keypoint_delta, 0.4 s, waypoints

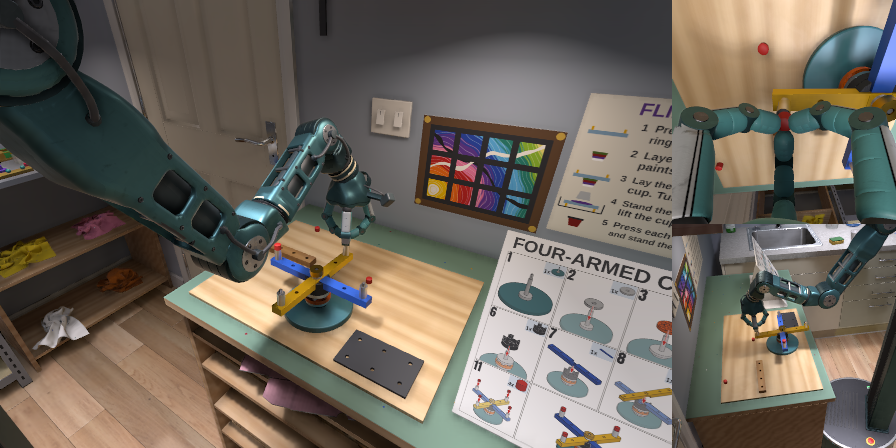R 19 424 666, -4 100 -5, -91 -5 -42, 9, tips 0 -13 137, 12 7 137, -11 6 137. Base. Camera 547, -1 50 87, 100 1 0

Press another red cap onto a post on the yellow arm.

R499526502501500500493498496t500521482i475484473m526485473 B500500500
